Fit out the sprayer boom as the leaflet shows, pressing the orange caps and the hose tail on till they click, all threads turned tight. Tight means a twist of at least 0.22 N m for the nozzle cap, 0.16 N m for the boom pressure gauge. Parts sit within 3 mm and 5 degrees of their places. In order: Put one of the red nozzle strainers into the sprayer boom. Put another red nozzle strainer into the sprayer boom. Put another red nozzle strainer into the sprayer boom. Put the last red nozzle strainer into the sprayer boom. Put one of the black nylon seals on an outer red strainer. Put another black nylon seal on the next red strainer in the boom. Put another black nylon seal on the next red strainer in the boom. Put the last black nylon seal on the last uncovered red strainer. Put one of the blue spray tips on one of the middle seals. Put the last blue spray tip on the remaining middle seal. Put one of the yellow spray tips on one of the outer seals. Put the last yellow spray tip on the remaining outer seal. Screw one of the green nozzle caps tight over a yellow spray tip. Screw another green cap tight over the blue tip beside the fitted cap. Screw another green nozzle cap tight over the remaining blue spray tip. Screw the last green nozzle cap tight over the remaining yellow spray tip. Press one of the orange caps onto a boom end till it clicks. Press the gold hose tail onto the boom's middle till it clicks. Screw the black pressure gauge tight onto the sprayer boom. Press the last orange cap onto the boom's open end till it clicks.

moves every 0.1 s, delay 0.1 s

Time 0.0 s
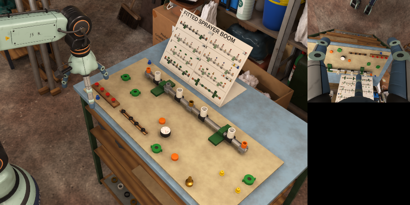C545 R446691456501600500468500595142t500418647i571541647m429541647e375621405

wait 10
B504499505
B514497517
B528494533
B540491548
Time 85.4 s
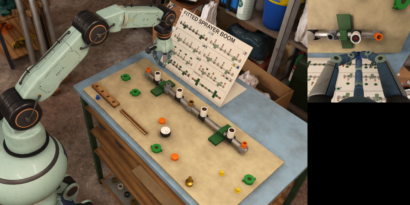C545 R513745555501600501481499598008t500489646i510505646m490506647e445663503

R526493447
R524497449
R520500457
R516504467
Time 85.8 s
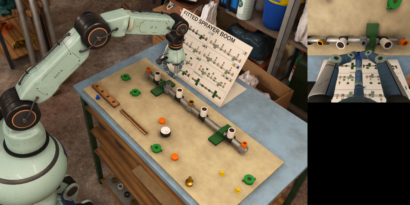C545 R524742532501600501481500598008t500489646i510505646m490506647e449659492

R510504480
R506504489
hold
hold
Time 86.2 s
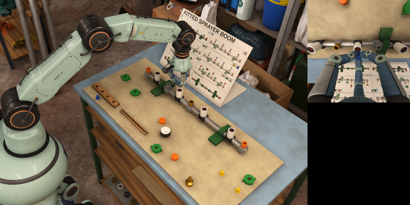C545 R529743521501600500481500598008t500489646i510505646m490506647e451659487

hold
hold
R500505500
R500510500
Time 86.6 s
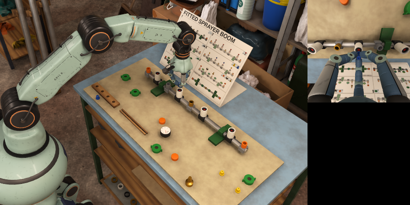C545 R529743521501600500481500598008t500489646i510505646m490506647e451660487

R500512500
R500512500
R500509500
R500505500
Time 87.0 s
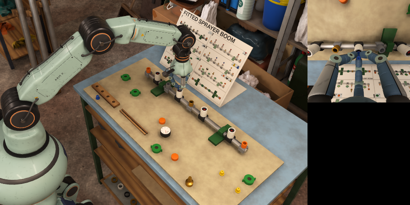C545 R529748521501600500481500598008t500489646i510505646m490506647e452661488

R500502499
R501501499
R501501501
R500501502
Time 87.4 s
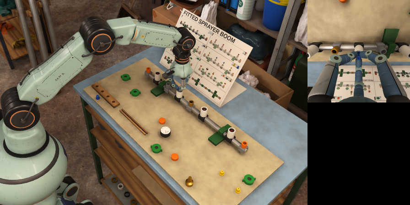C545 R529750521501600500481500598008t500489646i510505646m490506647e453661488

R499500502
R498500501
R498500499
R498501498t500510495m512493493
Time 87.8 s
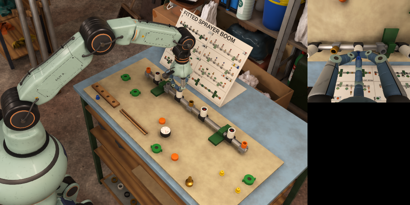C545 R529750522501600500481500598008t500488646i510505646m490506647e453661488

R500503499t500511494i487494492m514492492
R501506500t500510495i489494494m512493493
R500511501t500511494i487493492m514492492
R500516501t500512494i486492491m515491491
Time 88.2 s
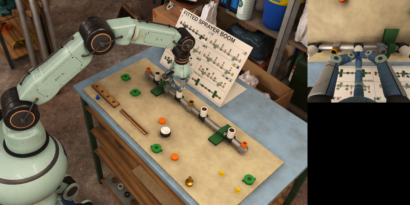C545 R529750521501600500481500598007t500489646i510505646m490506646e453661488

R500517501i484491491m517491490
Ri484491491
hold
hold
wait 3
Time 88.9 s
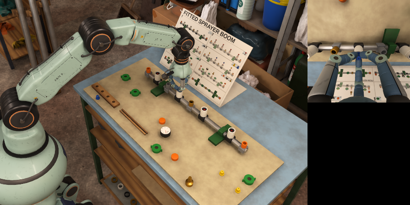C545 R529750521502600500481500598007t500489646i510506646m490506646e453661488

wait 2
R500515501t500509496i488493494m513493493
R500508501t500503499i496498498m504497498
R500501501t500499500i501501500m499500500
R500499500t500497500i503502500m497502500
Rt500495500i504502500m496503500
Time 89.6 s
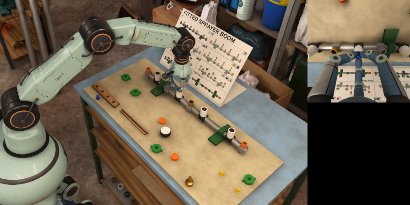C545 R529750521501600500481500598010t500487646i512506646m489506646e452661488

R500500500t500488500i510506500m490506500
Ri508505500
Rt500494500
R500499500m498501500
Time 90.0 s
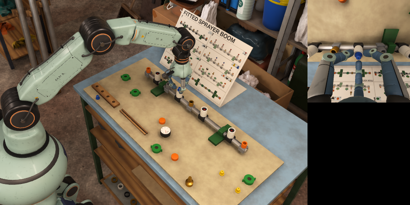C545 R529750521501600500481500598030t500476646i520511646m480512646e452661488

R500493500
R498488500i501501500
R485488500
R470492501500501500500t500504500i497498500m504498500
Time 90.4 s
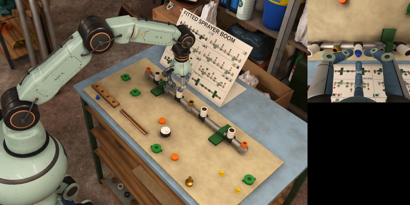C545 R528747521501600500481500598033t500476646i521512646m479512646e452660488

R455498503500505500500
R446505504500509500500t500504500m504498500
R442509504500514501500t500499500i501500500m501500500
R442511503500518501500t500503499i496498499m505497498
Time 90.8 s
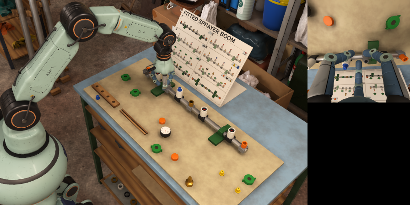C545 R508747523502600500491500600025t500480646i518510646m483510646e440647486

R442511503500519501500t500501500i498499500m501499500
R443511503500519501500t500504499i495498498m505497498
R443512503500519501500t500508497i490495495m510494495
R443511504500519501500t500501500i498499500m502499500
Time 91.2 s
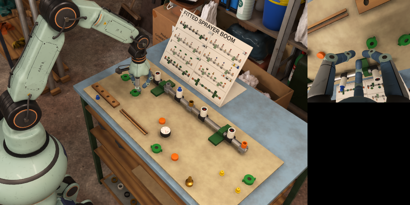C545 R482752524502600501520499598018t500482645i515509645m486508645e426637485

R443511504500520501500t500504499i495497499m505497498
R443511503500520501500t500495503i506503504m493504504
R443510503500519501500t500496502
R444509504500519501500
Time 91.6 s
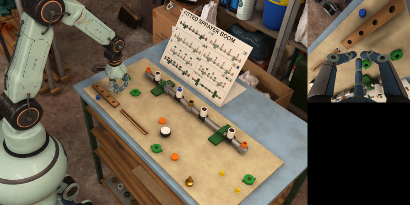C545 R457757525502600501547499588014t500484646i513508645m488507645e415631483

R452507503500520501500
R464504502500519501500
R477502501500516501500m499500500
R487501501500512501500
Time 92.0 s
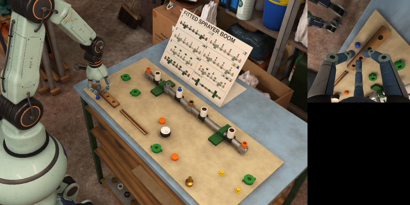C545 R438759527501600500570499572022t500481647i516509647m484509647e408628482

R495501501500507501500
hold
hold
hold
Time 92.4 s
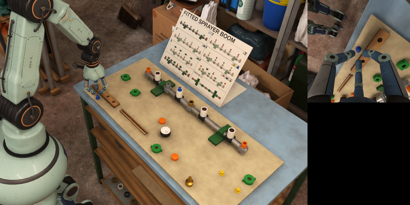C545 R436760527501600500576499565022t500481647i516509647m483509647e407628482

R499504499
R499509499
R499512499
R499512499
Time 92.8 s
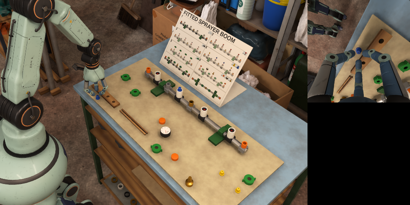C545 R436762527501600500576499565022t500481647i516509647m483509647e408629484

R499511499
R499510500t500505500i495497500m505497500
R499508500
R500505500t500505500i495497500m505497500
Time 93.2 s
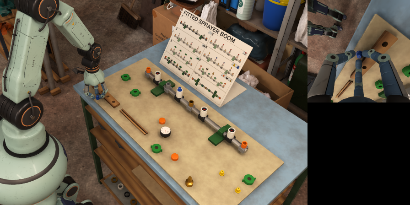C545 R435767526500600500576500565018t500484647i515508647m485508647e410631487

R500502500t500505500i495497500m505497500
R500501500t500505500i495497500m505497500
Rt500501500i498499499m502499499
Rt500505497i492496495m509496495
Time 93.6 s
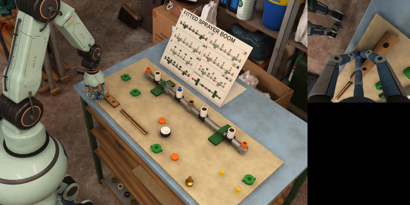C545 R435768526501600500576499565009t500488647i511506648m488506648e411631488

Rt500510494i486492490m515492490
Rt500513492i482490488m518491488
R500499500t500512493i483491489
R501494500
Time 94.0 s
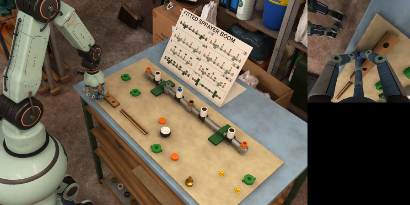C545 R435768526500600500576499565007t500489646i511505646m490505647e411631488

R504488499t500511494
R515484495
R529482491
R543482488
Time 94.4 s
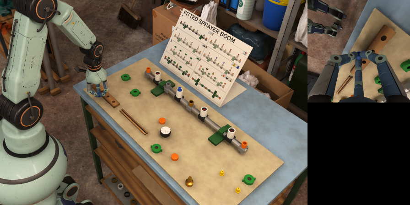C545 R438763525501600500576499565007t500489646i511505646m490505647e409630485

R553483485
R556486484500500500500
R557487484
R558488484
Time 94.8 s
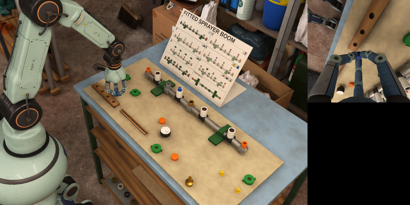C545 R463755518500600501576500565007t500489646i511505646m490505647e414630481

R558490483
R558491483
R557491483
R557491484
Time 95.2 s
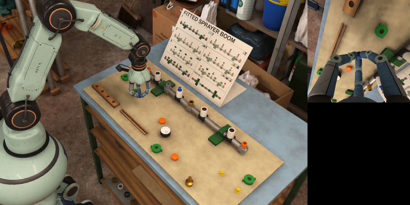C545 R488750511500600501576500565007t500489646i511505646m490505647e425635480

R558492484
R559493483
R559493483
R558493484
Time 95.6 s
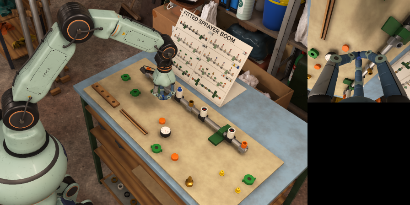C545 R514747504500600500576500565007t500489646i511505646m490505647e439643479

R558494484500500498500
R558495484i482492489
R556496484
R548497487
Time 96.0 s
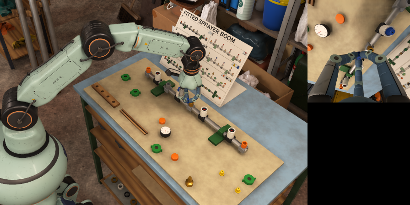C545 R536744498500600500576500565007t500489646i511505646m490505647e455658477

R537498491
R524499495
R513499497
R505499499
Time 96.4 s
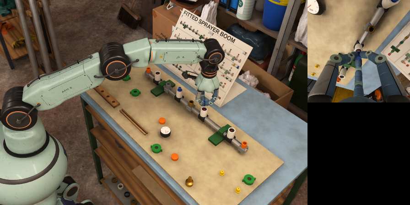C545 R553743493501600500576499565007t500489646i510506646m490505647e467678475

hold
hold
R500505500
R500510499
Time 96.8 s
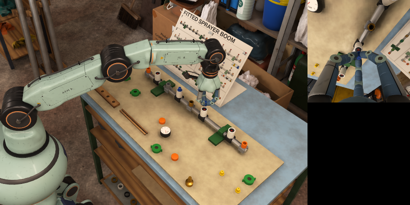C545 R554743493501600500576499565007t500489646i510506646m490505647e468680475

R500512499
R500512499
R500509500
R501505500
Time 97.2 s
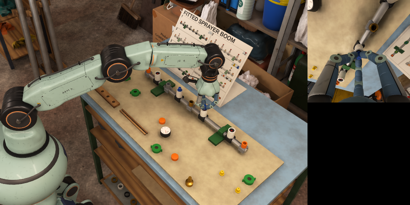C545 R554748492501600500576499565007t500489646i510506646m490505647e468680475

hold
R501501499
R501501500
R501501502
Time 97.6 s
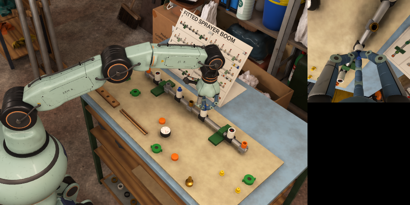C545 R554749492502600500576499565007t500489646i510506646m490505647e468681475

R499501503
R497501501
R497501499
R499502497
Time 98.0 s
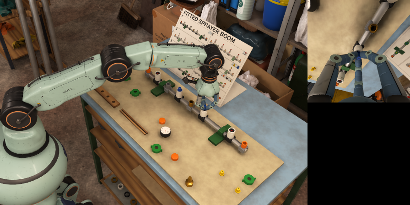C545 R553749493501600500576499565007t500489646i510506646m490505647e468680475

R501504498
R502506500
R502509500
R501511500t500509495m518492489
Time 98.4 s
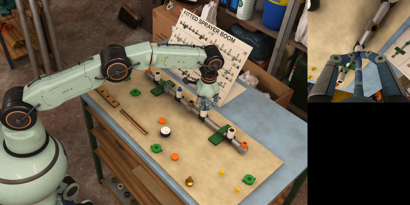C545 R553750492502600500576499565007t500490645i510506646m489506647e468680475

R501511500
Rt500508497i488492493m513493493
R501505500t500503499i496497498m505497498
R501500500t500499500i501501500m499501500
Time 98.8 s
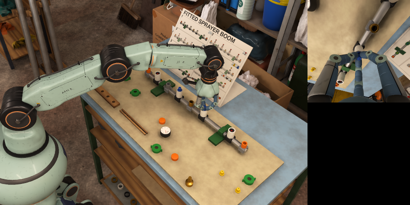C545 R553750492502600500576498565007t500490645i510506646m489506646e468680475

R501500500t500497500i503502500m497501500
R501500500t500495500i504502500m496502500
Rt500487501i510506500m489506500
Rt500489501i508505500
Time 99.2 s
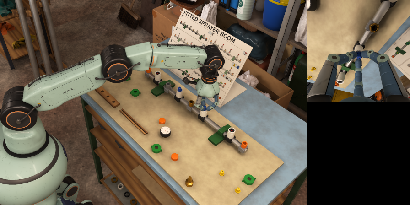C545 R554750492501600500576499565015t500485645i514508646m486507647e468680475

Rm494504500
hold
R500499500
R500493500
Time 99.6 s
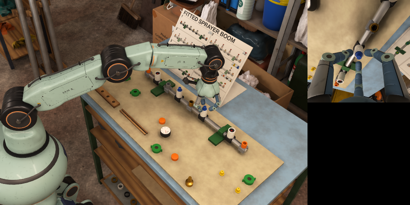C545 R554750492501600500576499565033t500476646i521512646m478512647e468680475

R499487498
R495487487
R490491476500499500500t500503500i497498500m503498500
R486501469500497500500t500503499i496497499m505497498
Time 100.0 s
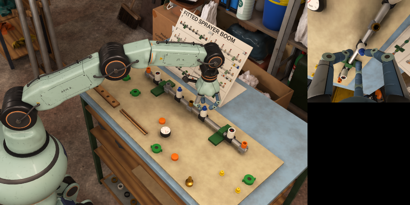C545 R552745489502600500576499565033t500476646i521513646m479512647e467677473

R485511466500495500500t500503500i498498500m503499500
R486517466500492500500t500503499i496497498m505497498
R486518466500490500500t500500501i500500501m500500501
R485519466500489500500t500503499i495497498m505497498
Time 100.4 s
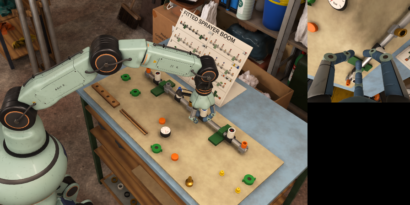C545 R546750474502600500569498572024t500480646i517510645m483509646e462665467

R485519466499489501500t500498501i502501501m499501501
R486516468499489501500t500499501i501501501m498501501
R488513472500489500500
R491508480500491500500i501501501
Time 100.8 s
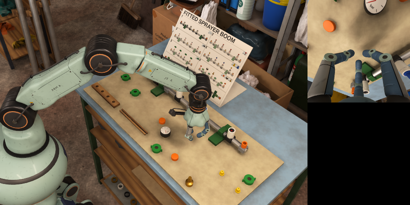C545 R540758460501600500556499583025t500479647i517510646m483510646e460661461

R494503488500493500500
hold
R500500499
hold
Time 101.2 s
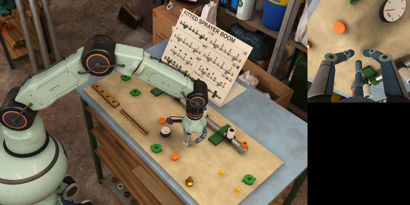C545 R538759455501600501549499587026t500479647i518510647m482510647e459659459

hold
hold
B500497500
B500493500
B500488500
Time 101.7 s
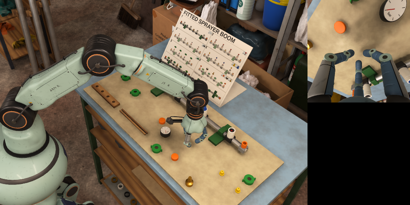C545 R538759455501600500549499587026t500479647i518510647m482510647e459659458

B500484500
B500480500
B500475500
B500472500
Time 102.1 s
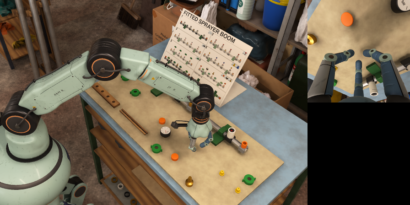C545 R543759449501600500549499587026t500479647i518510647m482510647e464659453

B500469500
B499467500
B499465500
B500464500
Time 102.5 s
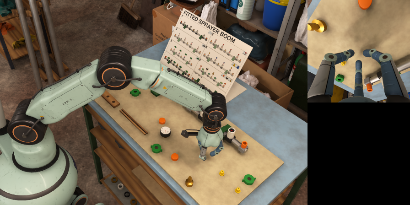C545 R552759438501600500549499587026t500479647i518510647m482510647e472659443

B500463500
B500462501
B500463501
B500465500
